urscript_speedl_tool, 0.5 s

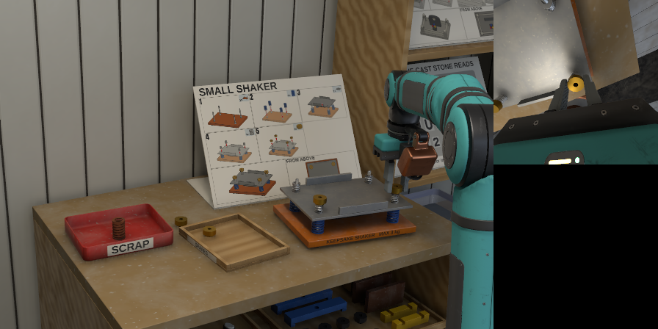R 359 653 1575, 0 100 0, 97 0 26, 28. Camera 762, 1 36 93, 100 -3 0

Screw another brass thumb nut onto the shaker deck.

speedl(in_tool([0.001, -0.001, 0.000, 0.00, 0.00, -0.99]), a=5)
rq_move(161)
